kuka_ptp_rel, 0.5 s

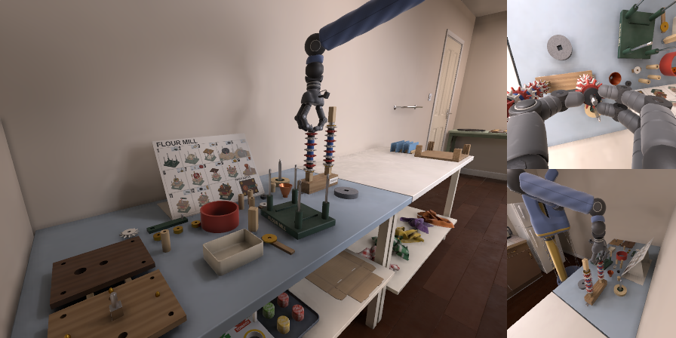R joints 60 124 -88 94 -66 26 47, 151 -942 280, 9 19 -98, 95 28 14, 20, tips 0 -23 159, 15 20 161, -15 19 160. Torso joints 797. Base. Camera 608 9 376, -19 -95 -25, -98 20 -1

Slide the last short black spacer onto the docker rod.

PTP_REL {A1 0.03, A2 -0.04, A3 -0.11, A4 0.00, A5 0.09, A6 -0.04, A7 0.02}
GRIP(28.2)
SET_thumb({thumb_x 0.0, thumb_y -7.0, thumb_z 1.3})
SET_index({index_x 0.0, index_y 7.6, index_z 1.6})
SET_middle({middle_x 0.0, middle_y 6.2, middle_z 1.1})
